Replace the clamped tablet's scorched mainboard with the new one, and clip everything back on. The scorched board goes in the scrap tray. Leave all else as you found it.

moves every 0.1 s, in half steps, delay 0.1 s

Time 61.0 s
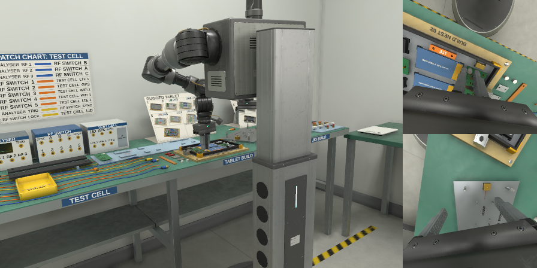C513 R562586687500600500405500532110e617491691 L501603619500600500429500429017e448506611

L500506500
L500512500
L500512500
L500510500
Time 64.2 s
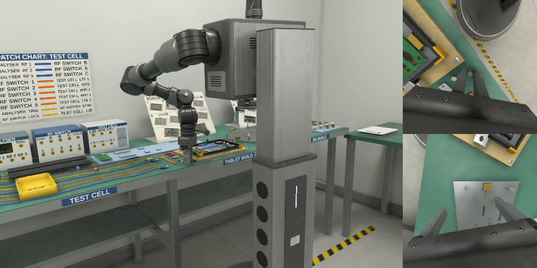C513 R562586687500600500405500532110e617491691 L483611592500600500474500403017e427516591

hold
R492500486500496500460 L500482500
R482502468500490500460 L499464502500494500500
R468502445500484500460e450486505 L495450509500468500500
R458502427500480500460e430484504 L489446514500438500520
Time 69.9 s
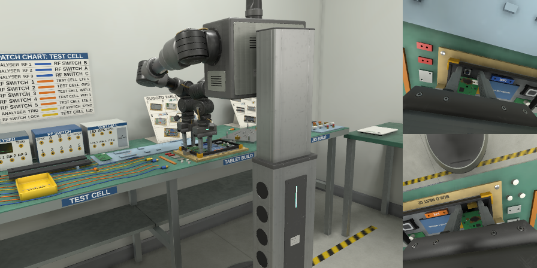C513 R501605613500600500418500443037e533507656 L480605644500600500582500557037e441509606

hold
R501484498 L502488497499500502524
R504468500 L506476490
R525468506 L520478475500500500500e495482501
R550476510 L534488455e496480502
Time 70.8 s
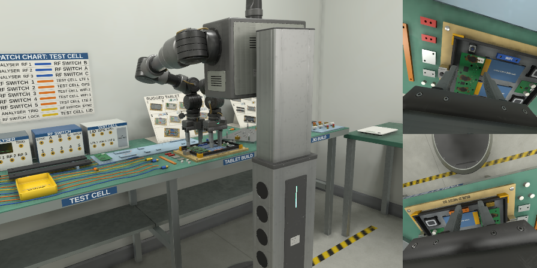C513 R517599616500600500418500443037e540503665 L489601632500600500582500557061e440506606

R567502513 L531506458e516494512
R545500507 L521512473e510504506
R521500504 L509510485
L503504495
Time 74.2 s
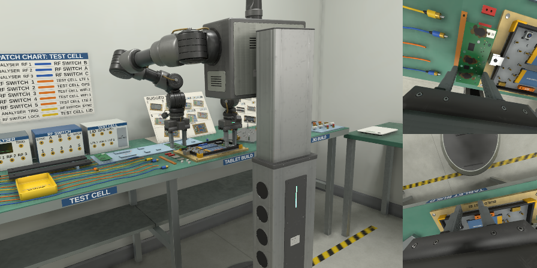C513 R532599619500600500418500443037e548504671 L468594602500600500582500557055e417498584

L411502434e443490386
L410500436e452490379
L412500437e458488376
L411500434e468486373
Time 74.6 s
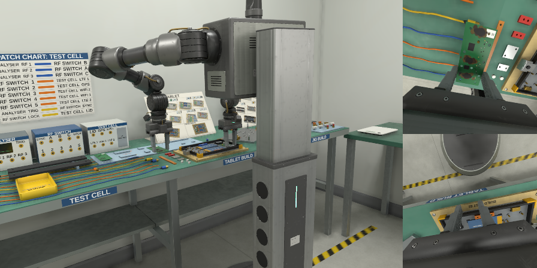C513 R532599619500600500418500443037e548504671 L449595589500600500582500557055e404496560

L413498435e479484377
L413498435
L412500437
L410500436
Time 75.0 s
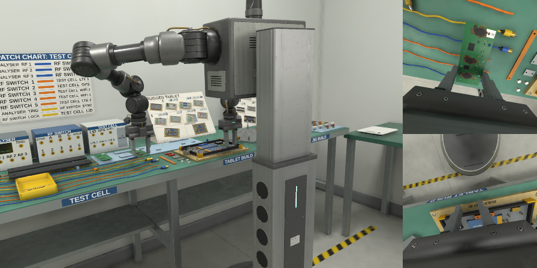C513 R532599618500600500418500443037e548504671 L430595575500600500582500557055e399493533

L412500437
L412500437
L412498437
L413498435
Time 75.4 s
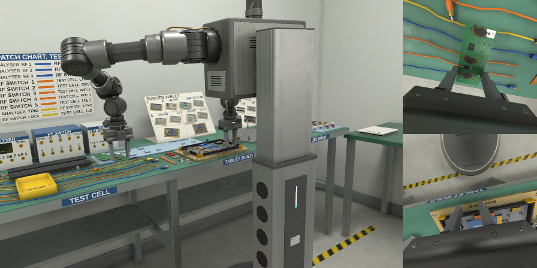C513 R532599618500600500418500443037e548504671 L411595561500600500582500557055e401492512

L411500434
L411500434
L412500437
L412500437
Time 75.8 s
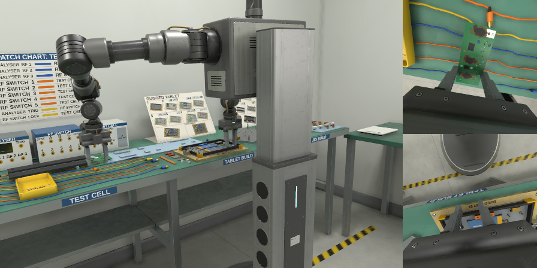C513 R532599618500600500418500443037e548504671 L392595547500600500582500557055e404491498

L412498437
L413498435
L413500435
L412500437
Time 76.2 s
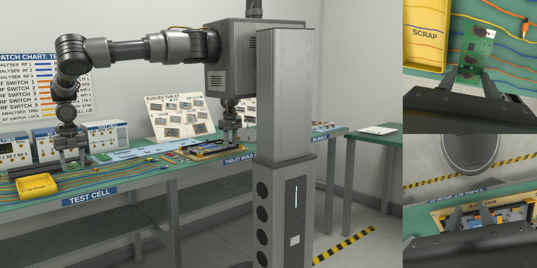C513 R532599618500600500418500443037e548504671 L373595534500600500582500557055e406491495

L411500439
L417508440
L428516449
L454526467
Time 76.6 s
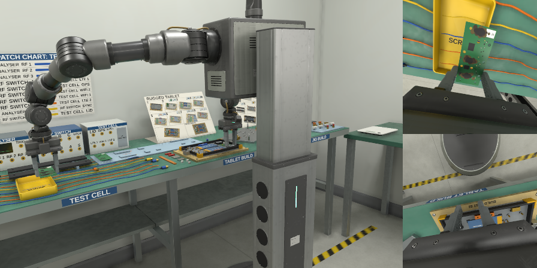C513 R532599618500600500418500443037e548504671 L354595521500600501582499557055e404493501

L481530486
L498520496
L502506501
hold
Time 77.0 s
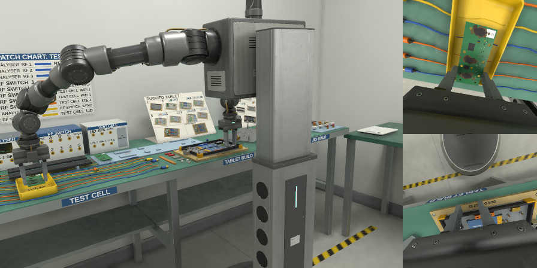C513 R532599619500600500418500443037e548504671 L348601516500600500582500557055e402498508

hold
L500516500
L501534498
L502544497
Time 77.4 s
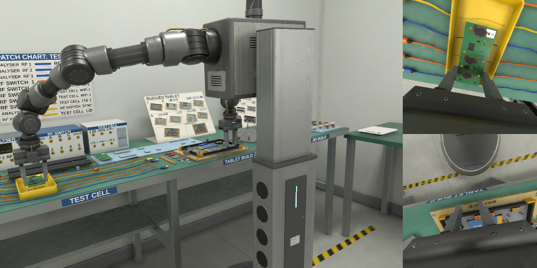C513 R532599618500600500418500443037e548504671 L348602516500600500582500557055e402499508

L503540499
L501524498
L500510500
L500502500
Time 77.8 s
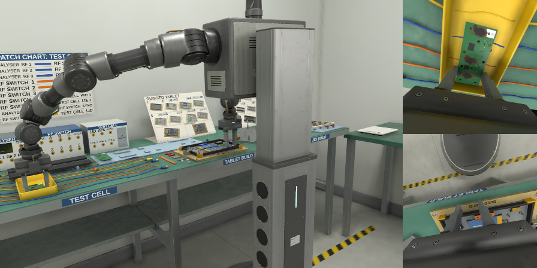C513 R532599618500600500418500443037e548504671 L348610516500600500582500557055e402505512

L502500501500500500510
L502500501500500500507
L500498500
hold
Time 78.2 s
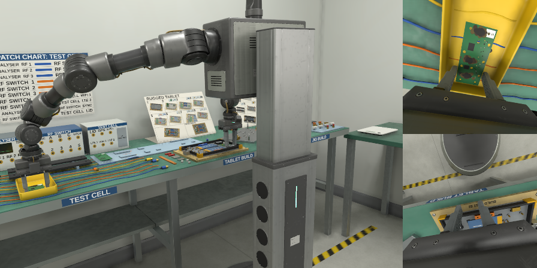C513 R532599618500600500418500443037e548504671 L348610516500600500582500557064e402505512

hold
hold
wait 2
L500484500
L502464501
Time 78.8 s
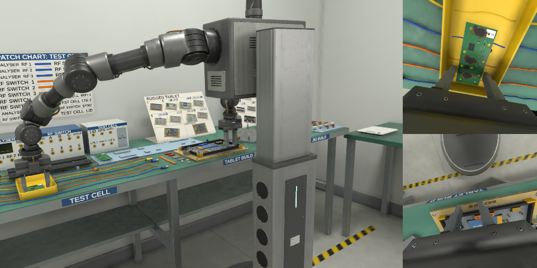C513 R532599618500600500418500443037e548504671 L348610516500600500582500557062e402505512

L503444507
L508434517500500500506
L515446544e499458486
L523466573
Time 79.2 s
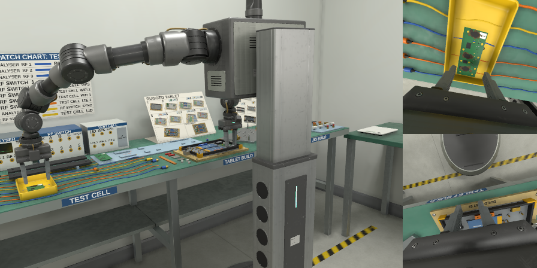C513 R532599618500600500418500443037e548504671 L349598518499600500582500557068e402497507

L529484590
L533494600
L534500602
L534500602
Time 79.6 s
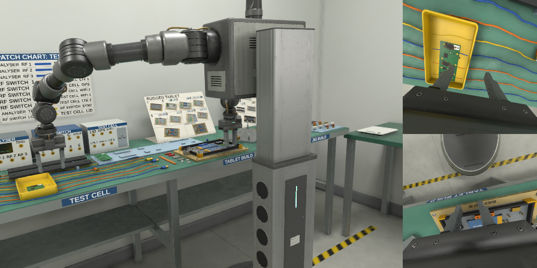C513 R532599618500600500418500443037e548504671 L356595538499600500582501557068e401493509

L533500600
L534500602
L534500602
L534500602
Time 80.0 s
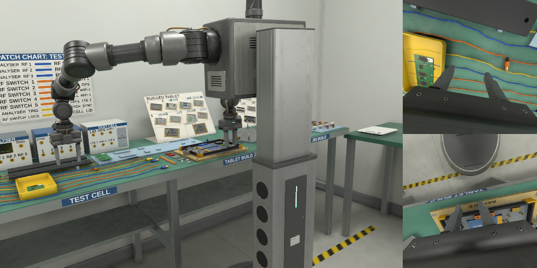C513 R532599618500600500418500443037e548504671 L363595559500600500582500557068e400494520

L533500600e497498573
L533500600e500502577
L532498601500502500500e504504582
L533500600
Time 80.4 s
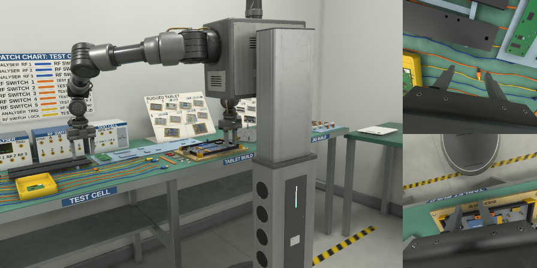C513 R532599618500600500418500443037e548504671 L370595581500600500582500557068e399494535

L534500602
L533502600
L529510590
L526520577
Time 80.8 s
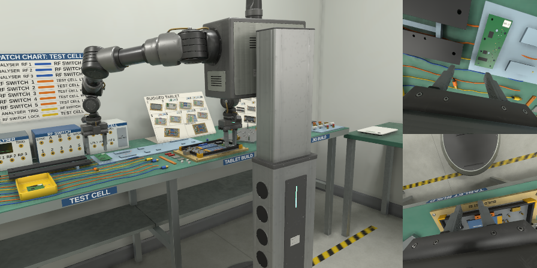C513 R532599619500600500418500443037e548504671 L377596602500600500582500557068e402496553

L516528550
L506530520
L501520503
hold
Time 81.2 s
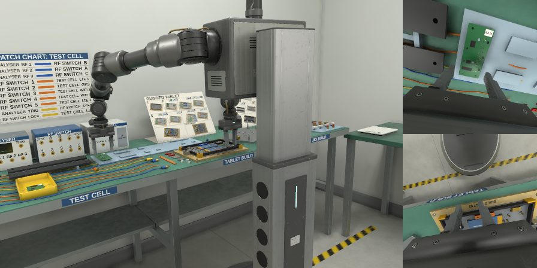C513 R532599619500600500418500443037e548504671 L380601611500600499582500557068e407501565

hold
hold
L501510505500500500493
L501520510
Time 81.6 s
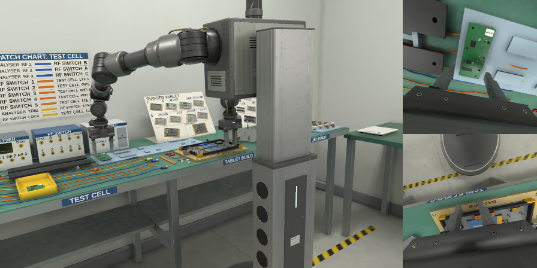C513 R532599618500600500418500443037e548504671 L379602611500600500582500557068e407502565

L500520507500502500500
L500512504
L500512500
L501512498
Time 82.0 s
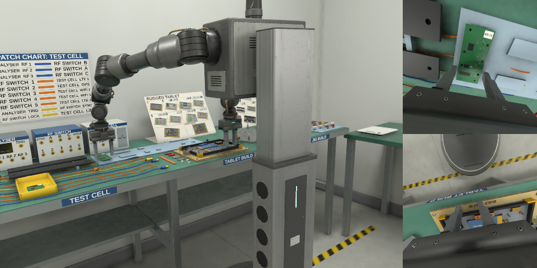C513 R532599619500600500418500443037e548504671 L379606612500600500583500556061e408504568

L501510498
L500506500
L499504502
hold
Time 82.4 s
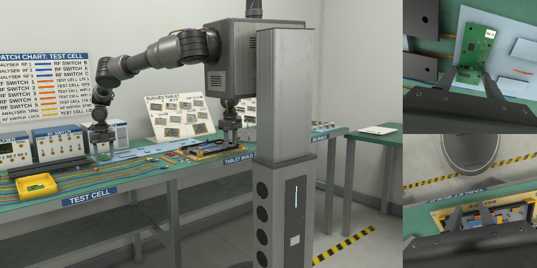C513 R532599618500600500418500443037e548504671 L379608612500600500583500556061e409506568

hold
hold
L501500498500500500460
L501500498500500500460
L502500501500500500460
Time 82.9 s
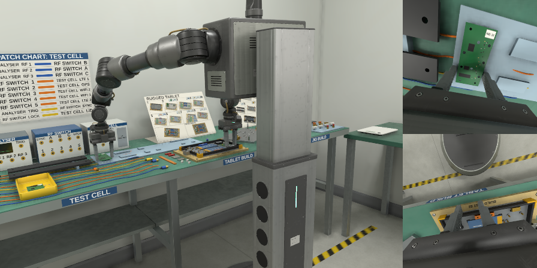C513 R532599618500600500418500443037e548504671 L379608612500600500583500556061e409506569

hold
L500498500500500500490
L500498500500500500490
L500500500500500500490
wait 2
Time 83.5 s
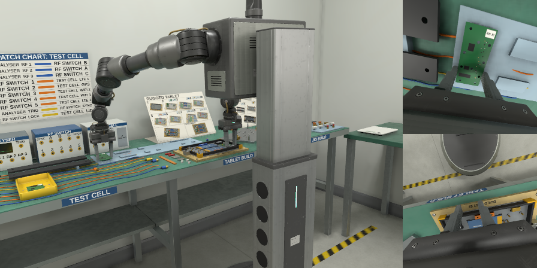C513 R532599618500600500418500443037e548504671 L379608612500600500583500556055e409506569

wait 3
L500482500
L503464499
L518448502
L538446502
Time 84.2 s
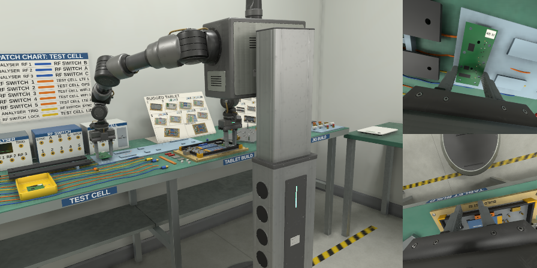C513 R532599619500600500418500443037e548504671 L380604612500600500583500556055e408504567

L569460507
L594480508
L605494508
L609500510
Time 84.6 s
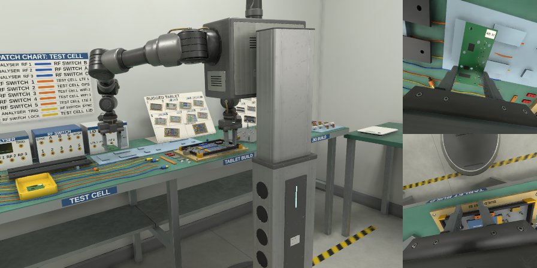C513 R532599618500600500418500443037e548504671 L393596613499600500583501556055e405498561

L609502510e505502515
L610500511501498498500
L609498510
L610500508
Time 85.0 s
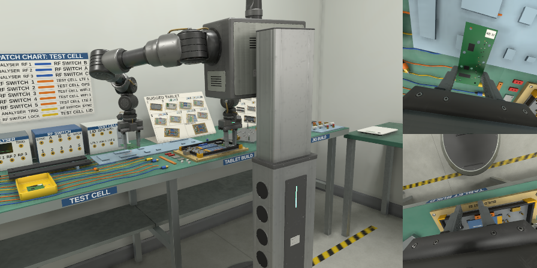C513 R532599618500600500418500443037e548504671 L416596616499600500583500557055e405498563

L609500510
L608500512
L607500509
L609500510e537498567
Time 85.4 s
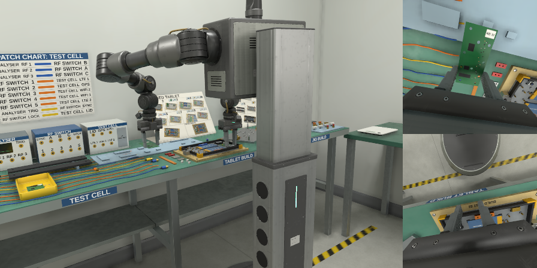C513 R532599618500600500418500443037e548504671 L439596617500600500582500557055e410502571

L607500509e545488576
L607498509e550496575
L607498509e557498575
L609500510e568490581
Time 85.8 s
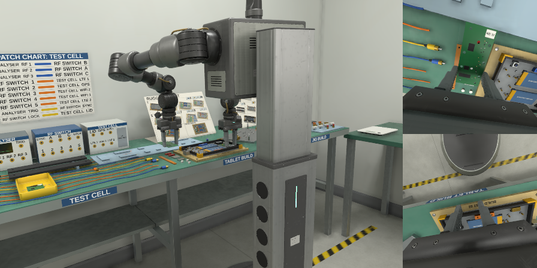C513 R532599618500600500418500443037e548504671 L462596619500600500582500557055e419501586

L606500511
L604500510
L594506508
L576516506e563510546
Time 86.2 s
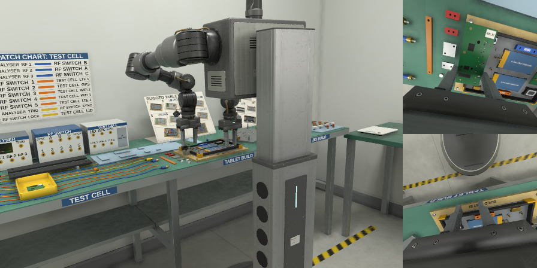C513 R532599619500600500418500443037e548504671 L485596621500600500582500557055e434502602

L545526504e544500532
L518528502e522506514
L503518499e506510501
Le498502499
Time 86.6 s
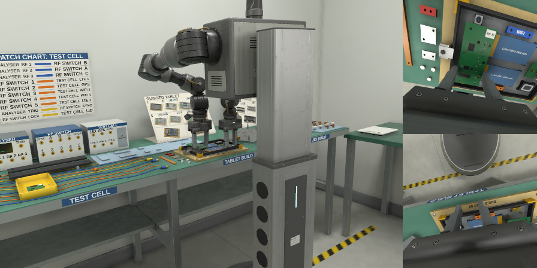C513 R532599619500600500418500443037e548504671 L496601622500600500582500557055e444504609

hold
L500500500
hold
L500508500
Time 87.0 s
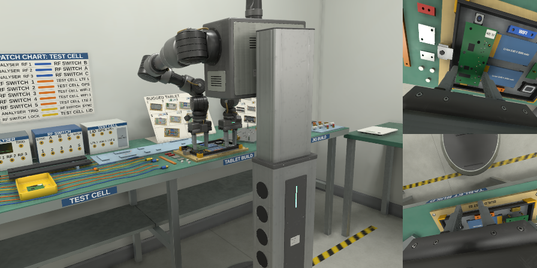C513 R532599618500600500418500443037e548504671 L495602622500600500582500557055e444504609

L501514498500498500500
L501514498
L500508500
L500504500
